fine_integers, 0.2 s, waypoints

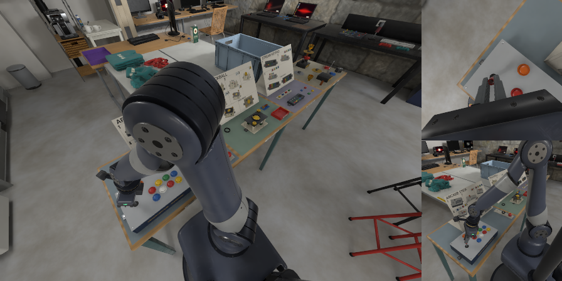R 342 281 119, 14 31 -94, 91 -41 0, 12. Camera 7 115 711, 55 -33 -76, -51 -86 0
34152,28095,11884,-24574,-15854,-4335,1224

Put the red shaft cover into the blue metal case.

34129,28102,11429,-24572,-15860,-4337,838
